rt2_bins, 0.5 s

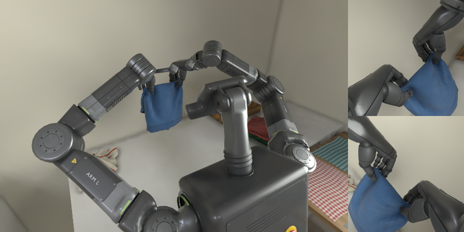R 580 -64 351, 33 16 -93, 85 38 37, 3, tips 16 36 124, 20 55 126, 1 52 126, -13 48 122, -28 49 109. L 568 52 353, 35 -14 -93, -87 32 -38, 3, tips 18 -37 124, 19 -57 126, 4 -53 126, -12 -48 121, -27 -49 110. Base. Camera -160 292 675, 78 -36 -51, -45 -89 -5

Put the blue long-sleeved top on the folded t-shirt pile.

0 128 127 128 128 128 128 255 128 128 128 128 128 128 128 128 128 128 128 128 128 128 128 128 127 128 128 128 128 255 128 128 128 128 128 128 128 128 128 128 128 128 128 128 128 113 116 86
